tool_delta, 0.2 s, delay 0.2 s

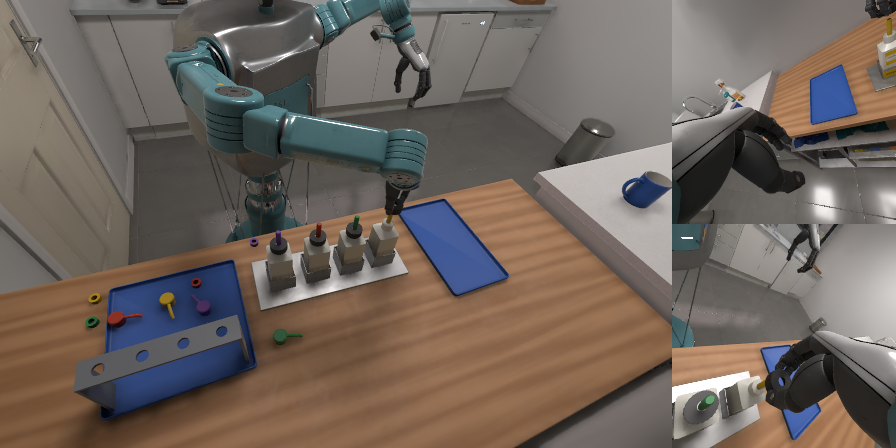R 176 484 501, 0 100 0, 54 0 84, 30, tips 15 25 125, 24 68 125, 6 70 125. L 259 432 933, 0 100 0, -82 0 58, 46, tips 15 -16 124, 23 -77 125, 6 -77 126. Base. Camera 710, 7 75 66, 100 -10 0

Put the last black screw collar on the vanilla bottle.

R500511500500500496485t500514497i499495499m500492497 L501500500500500500499t500500500i500500500m500500500 B500500500
